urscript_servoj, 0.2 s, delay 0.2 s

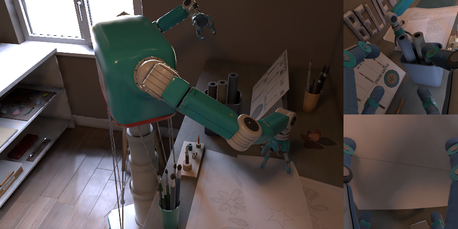R joints 45 41 -55 66 61 -81 -71, 494 -344 51, -8 -8 -99, -18 98 -6, 126, tips 0 -73 123, 72 0 123, 0 72 123, -72 0 123. L joints 29 50 -2 100 -59 82 -119, 437 239 421, 3 -95 -30, -91 -15 38, 69, tips 0 41 123, 41 0 123, 0 -41 123, -41 0 123. Torso joints 544. Base. Camera -216 -1150 1031, 25 77 -59, 94 -33 -4
servoj([0.7916, 0.7129, -0.9618, 1.1495, 1.0733, -1.4159, -1.2345]) # right
rq_move(0) # right
set_thumb([0.000, -0.073, 0.123]) # right
set_index([0.072, 0.000, 0.123]) # right
set_middle([0.000, 0.072, 0.123]) # right
set_ring([-0.072, 0.000, 0.123]) # right
servoj([0.5092, 0.8768, -0.0361, 1.7473, -1.0281, 1.4255, -2.0848]) # left
rq_move(115) # left
set_thumb([0.000, 0.041, 0.123]) # left
set_index([0.041, 0.000, 0.123]) # left
set_middle([0.000, -0.041, 0.123]) # left
set_ring([-0.041, 0.000, 0.123]) # left
set_torso([0.544])
set_base([0.000, 0.000, 0.0000])

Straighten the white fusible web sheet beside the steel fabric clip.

servoj([0.7909, 0.6891, -0.9751, 1.1149, 1.0471, -1.3769, -1.2594]) # right
rq_move(114) # left
set_thumb([0.000, 0.042, 0.123]) # left
set_base([0.000, 0.000, 0.0001])
